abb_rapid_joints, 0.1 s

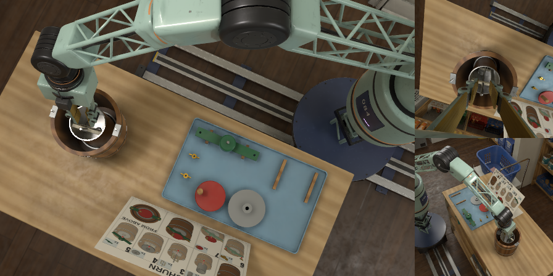R joints 22 53 72 18 53 -89, 969 -286 219, 14 20 -97, -83 55 -1, 35. Torso joints 215. Base. Camera 738 70 1506, -6 -13 -99, -93 37 1
MoveAbsJ [21.8,53.1,71.8,17.8,53.1,-88.7], vmax, fine, tool0;
g_MoveTo 34.9;
Set_torso [215.0];
Set_base [0.0,0.0,0.0];

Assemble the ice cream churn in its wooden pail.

MoveAbsJ [22.1,51.6,71.2,17.2,55.5,-87.6], vmax, fine, tool0;
g_MoveTo 59.9;
